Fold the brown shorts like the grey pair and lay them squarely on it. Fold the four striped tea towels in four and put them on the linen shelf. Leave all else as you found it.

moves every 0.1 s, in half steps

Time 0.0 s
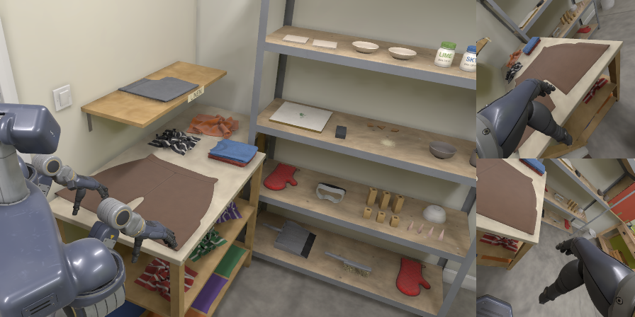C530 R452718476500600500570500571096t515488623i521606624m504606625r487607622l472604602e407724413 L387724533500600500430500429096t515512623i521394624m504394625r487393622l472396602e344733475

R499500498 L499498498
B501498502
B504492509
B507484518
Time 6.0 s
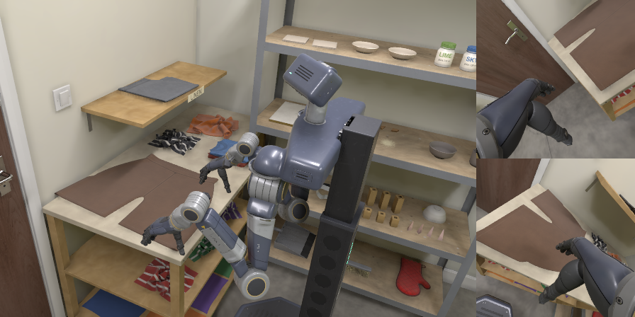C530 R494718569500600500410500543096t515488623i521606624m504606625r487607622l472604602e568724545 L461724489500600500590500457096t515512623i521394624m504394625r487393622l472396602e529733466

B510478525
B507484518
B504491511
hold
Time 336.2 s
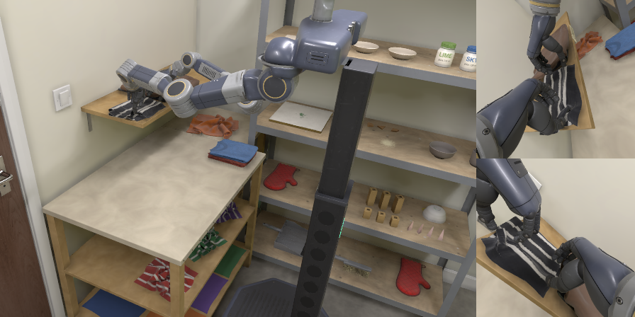C530 R423664654476597509406474524036t515521625i521572626m504572625r487573622l473575609e522643604 L411665623482598512495512401036t515479624i521428625m504428625r487427622l473426609e468618536

R529442499507496511500 L524444479509480512500e491508420
R535452501505496511500 L531452475510476508500
R544462503505496511500 L534460472512474507500
R549468504504498509500 L536464472512472507500
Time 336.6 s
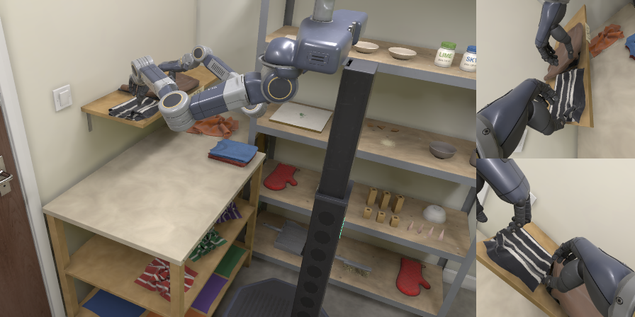C530 R431653654467594513408465520036t515521625i521572626m504572625r487573622l473575609e526647602 L416655617472595516513520403036t515479624i521428625m504428625r487427622l473426609e467620518

R550472501504498509500 L539470469512472505500
R549476499504498509500 L539474467512472505500
R549480497504498507500 L536478466513472503500
R548482496503498505500 L538482463513472501500e523530461
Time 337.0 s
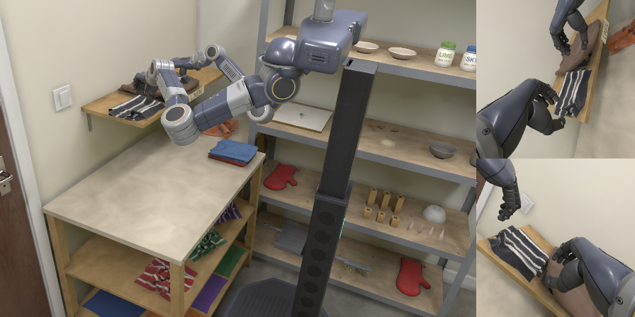C530 R441648654461591515411459518036t515521625i521572626m504572625r487573622l473575609e533652601 L424650610465592518532530410036t515479624i521428625m504428625r487427622l473426609e471625505

R550484493502498506500 L537484461513472501500e528536466
R552486493502498506500 L537484459513472501500e534544472
R554488492503498505500 L538488457513472501500e540548477
R553492490503496503500 L538490457513472501500e541548481
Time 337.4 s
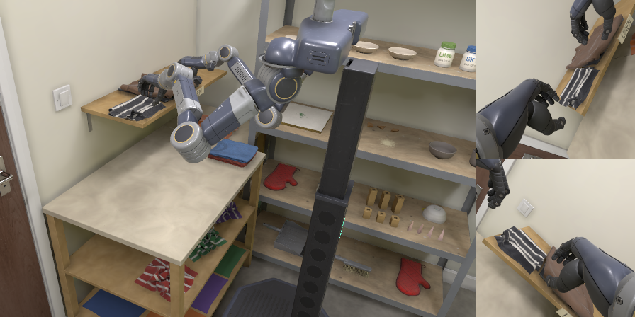C530 R452645652457589517412455515036t515521625i521572626m504572625r487573622l473575609e542657600 L431647600461590520550539423036t515479624i521428625m504428625r487427622l473426609e479635498

R545496490503498503500 L532492465511478501500
R531498494 L524496475506484500500
R516498498 L513500486
L503500497500498500500
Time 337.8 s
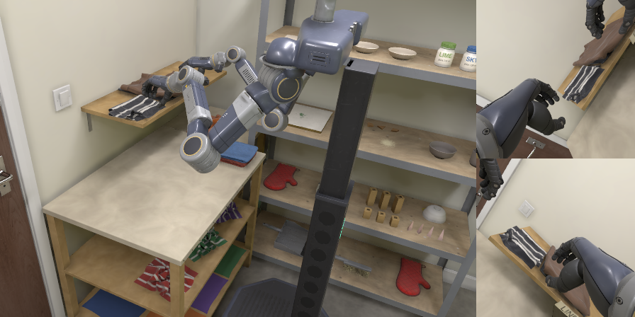C530 R458645650456588517413453514036t515521625i521572626m504572625r487573622l473575609e548661601 L435646595458589520557543430036t515479624i521428625m504428625r487427622l473426609e485642495

hold
L502500501
R506500498t500497500i500503500m500503500r500503500l500503500 L506500498t500504500i500495500m500495500r500495500l500495500
R519504493498498499500t500496500i500505500m500505500r500505500l500505500 L517504487499498498500
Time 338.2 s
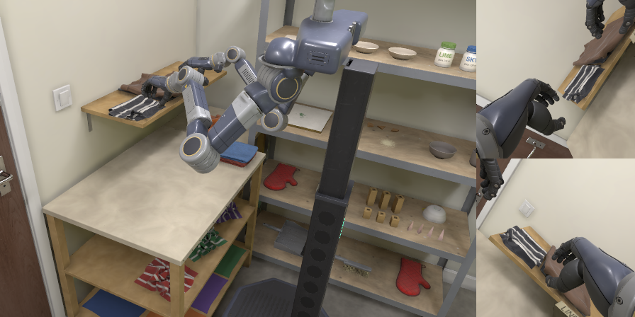C530 R458645650456588517412454514038t515520625i521573626m504574625r487574622l473576609e548661601 L435646595458589520557543430040t515480624i521426625m504425625r487425622l472423609e486642495

R534510487497496495500m500504500r500504500 L531510475500494492500i500496500m500496500r500496500
R552516478496496491500e531512498 L546514463501492487500
R563520471493498487500 L556520452500492485500e541522475
R569522470491496488500 L559522447500490484500e546522469
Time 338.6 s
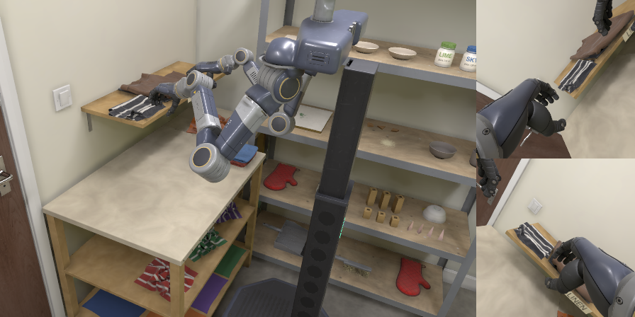C530 R469649645462592512409461514044t515517625i521577626m504577625r487577622l473579609e555664601 L446650586466592518565537434045t514483624i521423625m504423625r487423622l472421609e493647491

R570524469493496487500 L559524447499490482500
R569526470492496486500 L561524447499490482500
R565524473492496486500 L557524450500490484500
R554520478493496489500 L548518461498492486500
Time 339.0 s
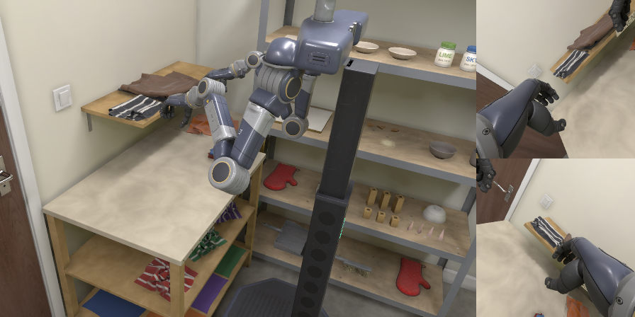C530 R484655638471596506405470513044t515517625i521577626m504577625r487577622l473579609e569668607 L458656575476596516574529440045t514483624i521423625m504423625r487423622l472421609e507653485

R539514484494498491500 L534512472499496490500e529504484
R521506492 L519506485498498494500
R505502497
hold
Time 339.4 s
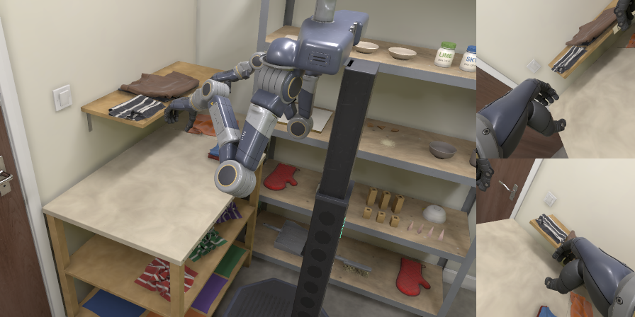C530 R487656636474596503404473513044t515517625i521577626m504577625r487577622l473579609e574669610 L461657572480597515576525441045t514483624i521423625m504423625r487423622l472421609e511653483

L501500502500500500500
hold
B495503500
B485509500
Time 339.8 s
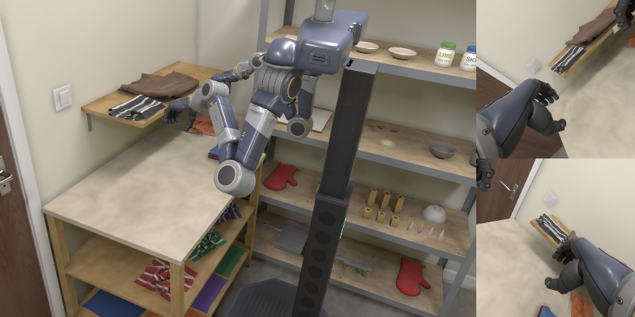C530 R488657636474597503404474513044t515517625i521577626m504577625r487577622l473579609e575669610 L462657571480597515576525441045t514483624i521423625m504423625r487422622l472421609e511653482

B473516499
B464522499
B456526499
B450529500
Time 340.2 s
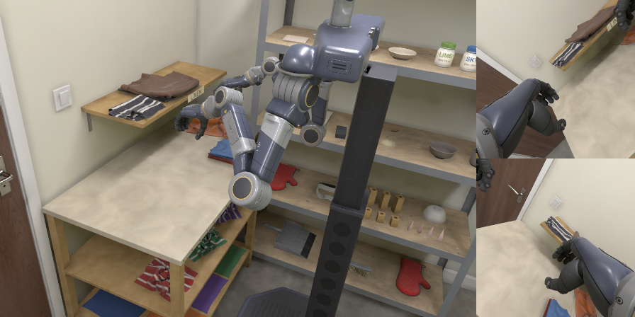C530 R501656619474596503404474513044t515517625i521577626m504577625r487577622l473579609e586669596 L474657555480597515576525440045t514483624i521423625m504423625r487423622l472421609e522653468

L501500496 B447532500
R499502502500500500500 B446532499
B448531499
B451529499
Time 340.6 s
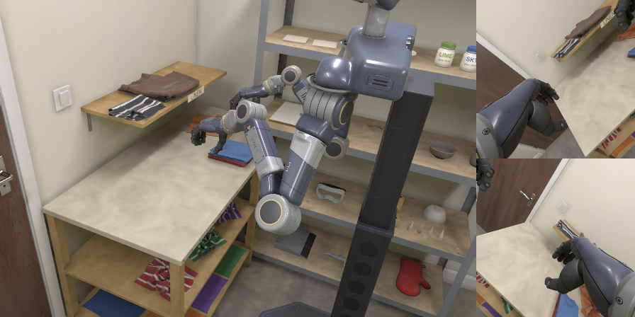C530 R517656597474596504404473513044t515517625i521577626m504577625r487577622l473579609e602669574 L491657533480597516576526440045t514483624i521423625m504423625r487423622l472421609e538653446

B457526499
B464521499
B474516500
B484510500
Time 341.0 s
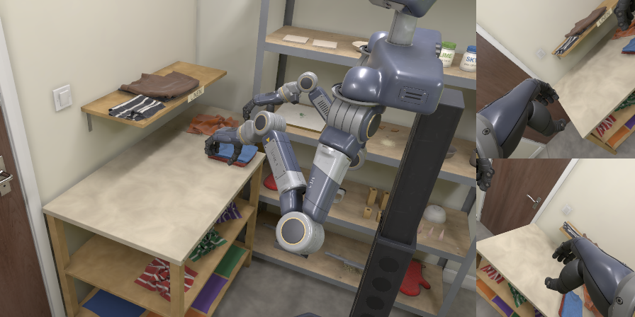C530 R528656583473596504405473513044t515517625i521577626m504577625r487577622l473579609e613669558 L501657518479597516576526440045t514483624i521423625m504423625r487423622l472421609e549653431

hold
hold
hold
hold
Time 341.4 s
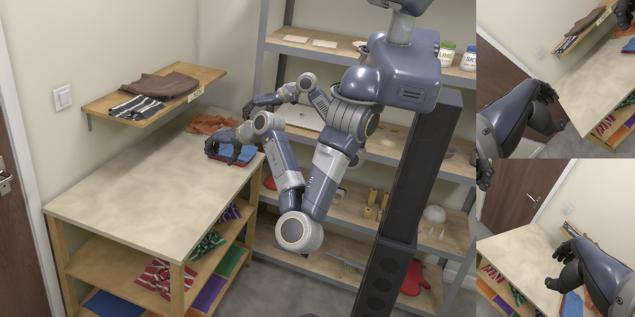C530 R527657584474596503404474514044t515517625i521577626m504577625r487577622l473579609e614669557 L500657520480597515576525440045t514483624i521423625m504423625r487423622l472421609e550653430

hold
hold
hold
hold
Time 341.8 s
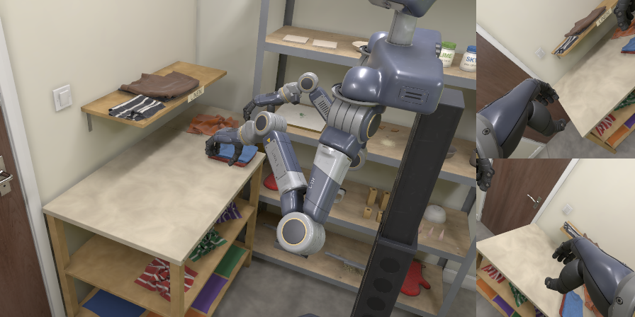C530 R528656583474596504405473513044t515517625i521577626m504577625r487577622l473579609e614669557 L501657519480597516576526440045t514483624i521423625m504423625r487423622l472421609e550653430

hold
hold
R502500501
R506502498 L506502498
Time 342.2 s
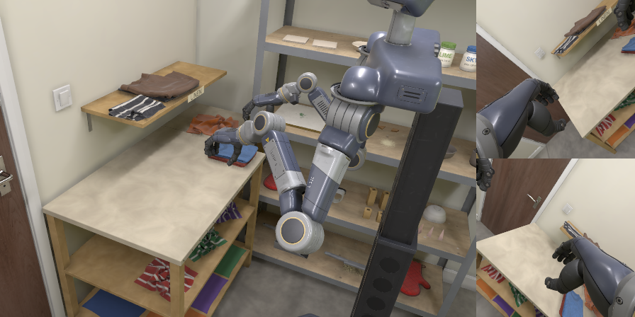C530 R527657583474596503404474513044t515517625i521577626m504577625r487577622l473579609e614669557 L501657519480597515576525440045t514483624i521423625m504423625r487422622l472421609e550653430

R506508498e500510500 L506508498e500510500
R504516499e493518496 L504514499e496518501
R502522499e493524496 L502522499e496524501
R500528500e495530497 L500528500e498528501
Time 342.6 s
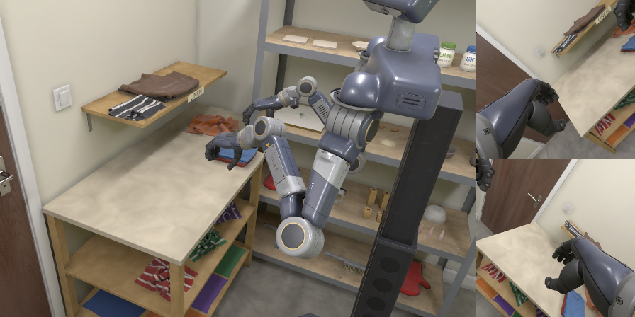C530 R527661583474596504404474513044t515517625i521577626m504577625r487577622l473579609e615672557 L501661519480597515576525440045t514483624i521423625m504423625r487423622l472421609e550657430

R502534501e498536499 L500534500e498536501
R504540501e500540500 L502538501e500540500
R504544499e505542505 L504544501e504542499
R504550499e513542509 L504550499e510544499
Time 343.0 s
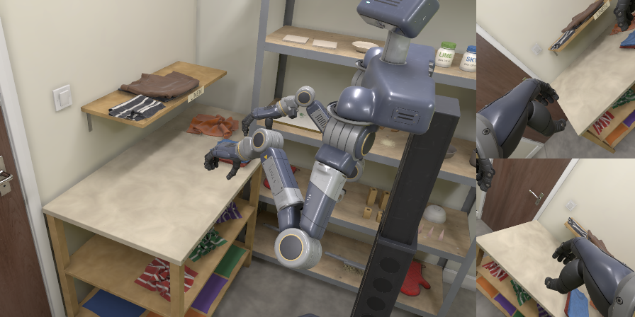C530 R527671583474596504404474513044t515517625i521577626m504577625r487577622l473579609e615681558 L501671519480597515576525440045t514483624i521423625m504423625r487423622l472421609e551665430

R502546501e508542506 L504546499e506544500
R502542499e502540501 L504542501e500540500
R502540499e498540499 L502538501e498540501
R502538499e497540497 L500538500e498540501
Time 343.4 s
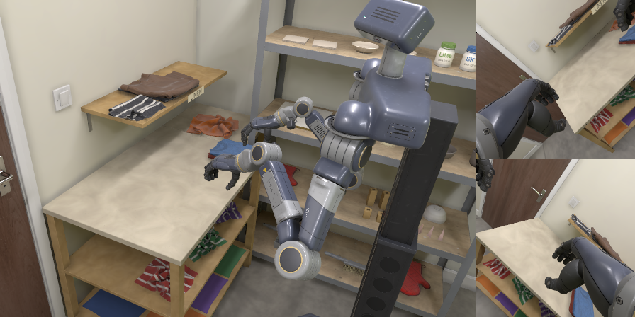C530 R527680583474596503404474513044t515517625i521577626m504577625r487577622l473579609e617690559 L501681519480597515576525440045t514483624i521423625m504423625r487423622l472421609e552675430

R502538501e498540499 L502538499e500540500
R504540501e500540500 L504540499e500540500
R504542501e500542500 L504540499e500540500
R502538499e495542497 L502538499e498540501
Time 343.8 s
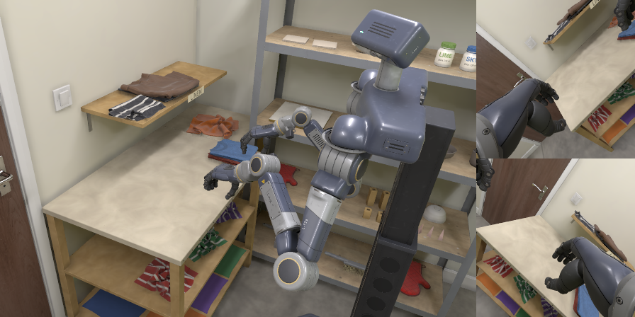C530 R528689583474596504404474513044t515517625i521577626m504577625r487577622l473579609e617699559 L501690519480597515576525440045t514483624i521423625m504423625r487423622l472421609e552684430

R502540499e498540499 L502540499e498540501
R502540499e498540499 L502540501e498540501
R502538499e495540497 L502536501e496540501
R502540501e500540500 L502538499e500540500
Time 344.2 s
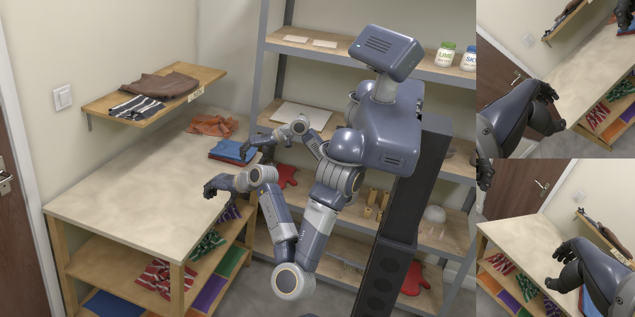C530 R527698583474596504404474513044t515517625i521577626m504577625r487577622l473579609e617708559 L501699519480597515576525440045t514483624i521423625m504423625r487423622l472421609e551693430

R502540501e500540500 L502540499e502540499
R504538499e498540499 L502540499e500540500
R504536499e495540497 L502538499e498540501
R502538499e495540497 L502536499e496540501
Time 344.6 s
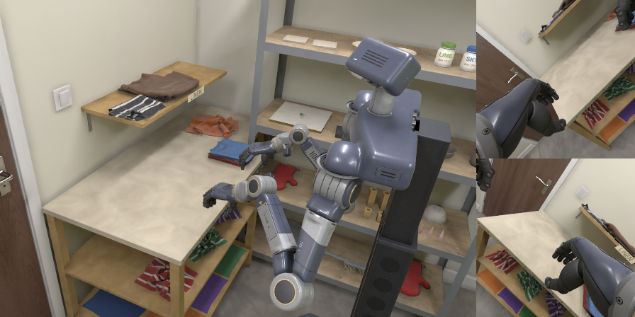C530 R528707583474596504404474513044t515517625i521577626m504577625r487577622l473579609e617717559 L501708519480597515576525440045t514483624i521423625m504423625r487423622l472421609e552702430

R502542499e500540500 L504540501e500540500
R502542499e500540500 L504542501e500540500
R502538499e498540499 L502538499e498540501
R502536499e495540497 L502536499e498540501
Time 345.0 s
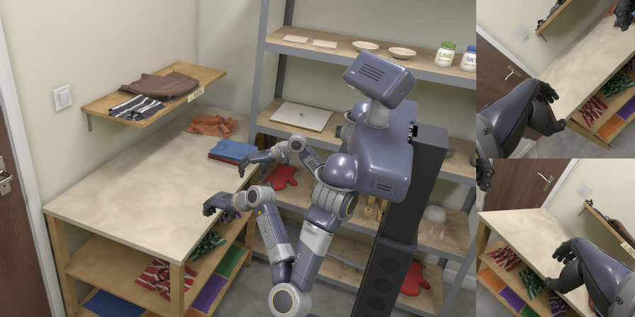C530 R527716583474596504404474513044t515517625i521577626m504577625r487577622l473579609e617726559 L501717519480597515576525440045t514483624i521423625m504423625r487423622l472421609e552711430

R502540501e500540500 L502540501e500540500
R502540501e500540500 L502540501e500540500
R502540499e501540502 L502540499e500540500
R502538499e498540499 L502538499e498540501
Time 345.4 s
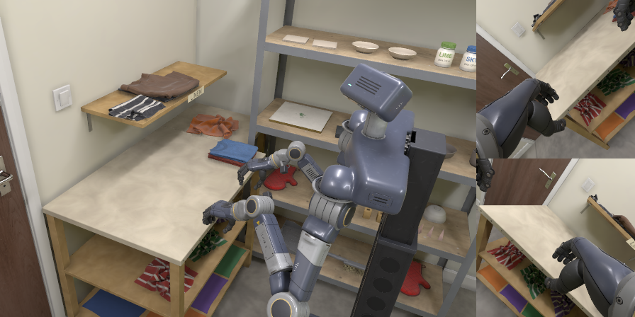C530 R527725583474596504405474513044t515517625i521577626m504577625r487577622l473579609e617735559 L501726519480597515576525440045t514483624i521423625m504423625r487423622l472421609e552720430

R502538501e497540497 L502538499e498540501
R502540499e499540498 L502538499e500540500
R502540499e500540500 L502538499e500540500
R504538499e498540499 L502538501e498540501
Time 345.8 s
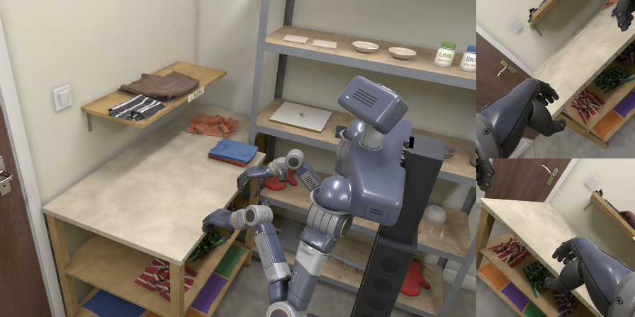C530 R527734583474596504404474513044t515517625i521577626m504577625r487577622l473579609e617744559 L501735519480597516576525440045t514483624i521423625m504423625r487423622l472421609e552729430

R504540501e500540500 L502540501e500540500
R502538499e498540499 L502538499e500540500
R502538499e495540497 L502536499e498540501
R502538499e495540497 L502538499e498540501
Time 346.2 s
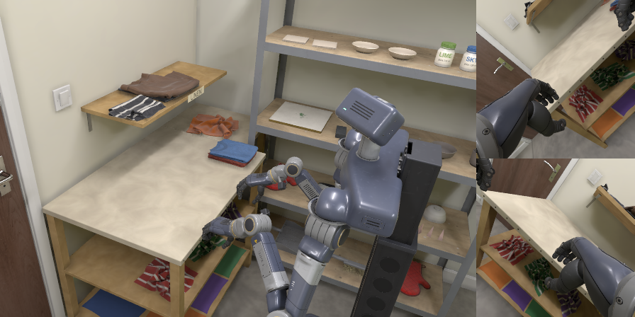C530 R528743583474596504404474513044t515517625i521577626m504577625r487577622l473579609e617753558 L501743519480597515576525440045t514483624i521423625m504423625r487423622l472421609e551738430

R502540499e500540500 L502542499e500540500
R502540499e500540500 L502540499e500540500
R502538499e496540499 L502536501e498540501
R502534501e490540494 L502532501e494538502
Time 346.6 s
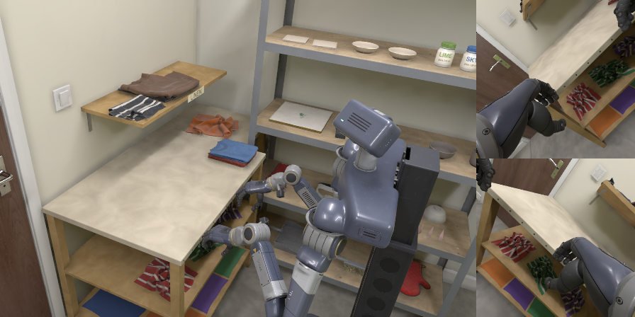C530 R528752583474596503404474513044t515517625i521577626m504577625r487577622l473579609e617762558 L501752519480597516576525440045t514483624i521423625m504423625r487423622l472421609e551747430

R502528501e482538488 L502528499e490536501
R502522499e485530490 L502522499e492528500
R502514499e493518496 L502516499e498518501
R502508499e500508500 L502510499e502510499
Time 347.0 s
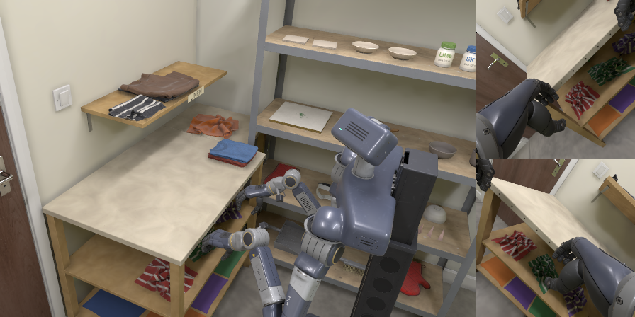C530 R528756583474596504404474513044t515517625i521577626m504577625r487577622l473579609e614768557 L501757519480597516576525440045t514483624i521423625m504423625r487423622l472421609e550753430

hold
hold
hold
R500504500 L502504501
R500512500e500512500 L502510501e500512500
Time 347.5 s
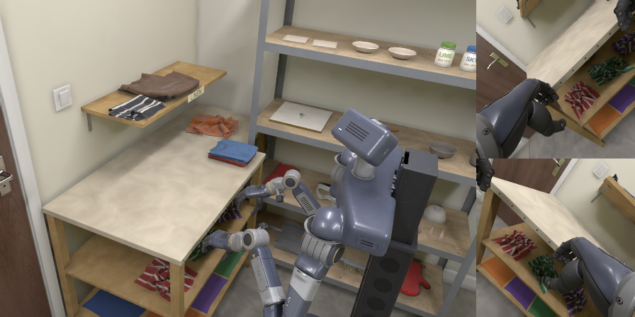C530 R527757583474596504405474513044t515517625i521577626m504577625r487577622l473579609e614769557 L501757519480597515576525440045t514483624i521423625m504423625r487423622l472421609e550753430

R502522499e498524499 L502520499e498524501
R502532501e498534499 L502530499e498534501
R502540501e502538501 L502540499e502538499
R502548499e513542509 L502548499e508542498
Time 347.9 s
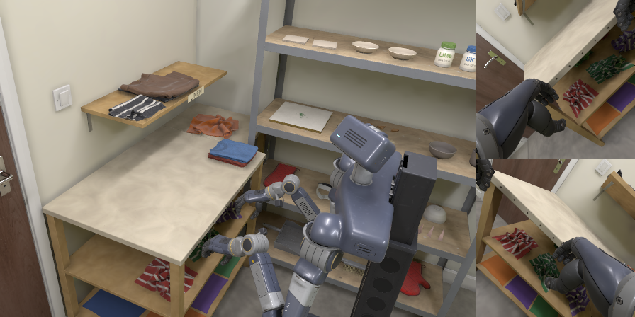C530 R527764583474596504404474513044t515517625i521577626m504577625r487577622l473579609e615776557 L501764519480597515576525440045t514483624i521423625m504423625r487423622l472421609e550760430

R502548499e515542510 L502550499e508544498
R502542499e505540503 L502542499e502542499
R502540499e499540498 L502538499e498540501
R502540499e499540498 L500538500e498540501
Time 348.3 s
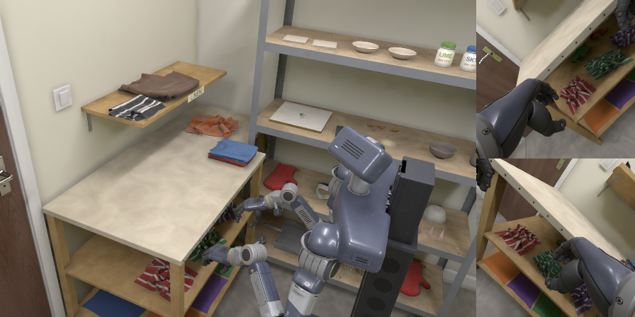C530 R527774583474596503405473513044t515517625i521577626m504577625r487577622l473579609e617785558 L501774519480597515576525440045t514483624i521423625m504423625r487423622l472421609e552769430

R502540501e501540502 L502540501e500540500
R502538499e498540501 L502538501e498540501
R502540499e498540499 L502538499e500540500
R502542499e502540499 L502540499e502542499
